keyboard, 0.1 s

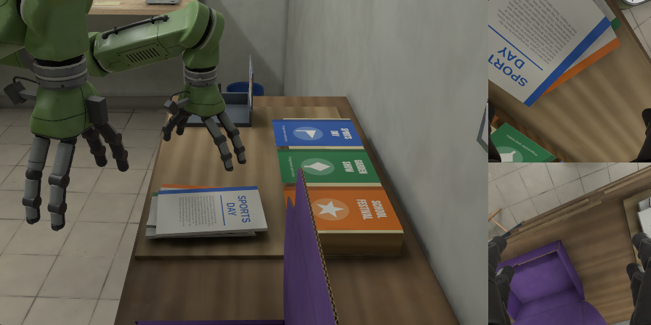R -213 378 579, 0 100 0, 34 0 94, 126, tips 18 -74 147, 18 74 147, -18 74 147, -18 -74 147. L -76 506 915, 0 100 1, -75 0 66, 126, tips 18 89 137, 18 -89 137, -18 -89 137, -18 89 137. Base. Camera 644, 1 50 86, 100 -2 0

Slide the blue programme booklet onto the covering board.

L> d3 f11 s17 e9
